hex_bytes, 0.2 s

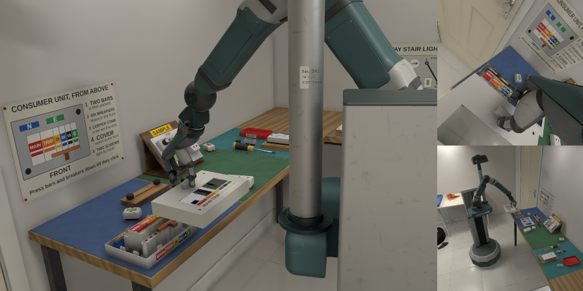R -115 404 957, 19 97 -13, -81 23 55, 22, tips 15 21 125, 15 71 125, 6 45 63. Base. Camera 586, -2 31 95, 100 6 0

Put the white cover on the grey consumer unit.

8268EC811800800800EEC800800800800800800800800800800800800
